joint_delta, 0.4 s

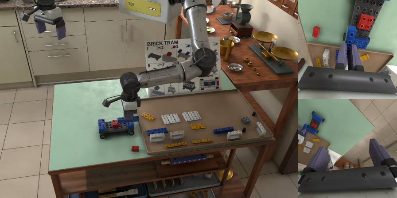R joints 99 28 -88 82 97 -97 54, 593 -140 437, 0 0 -100, 0 -100 0, 94. L joints 55 34 -71 84 63 -83 -3, 559 200 114, 2 -4 -100, -76 -65 1, 8. Torso joints 469. Base. Camera 1385 711 958, -71 -36 -61, -47 88 4

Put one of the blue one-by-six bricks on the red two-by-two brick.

R500500500501500500500500 L509420492415479514494492 B500500500
